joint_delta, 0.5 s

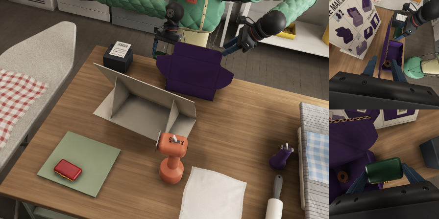R joints 104 40 -88 108 -97 94 80, 790 -135 132, 33 -8 -94, -24 -97 0, 94. L joints 125 30 -117 68 -23 78 -68, 912 116 313, -8 -64 -77, -99 13 0, 40. Torso joints 506. Base. Camera 1940 -69 1060, -66 -2 -75, -13 99 9

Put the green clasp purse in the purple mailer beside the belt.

R491388497440490510576490 L501501500501500499501500 B500500500
